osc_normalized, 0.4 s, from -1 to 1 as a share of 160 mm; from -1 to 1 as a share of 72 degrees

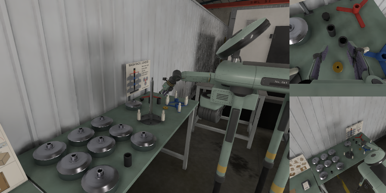R 679 -285 113, 58 -20 -79, -36 -93 -3, 56. Base. Camera 116 951 568, 48 -81 -33, -85 -52 2

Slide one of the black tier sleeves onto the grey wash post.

[0.152, -0.090, -0.005, -0.088, -0.084, -0.495, 0.06, 0.000, 0.000, 0.000]
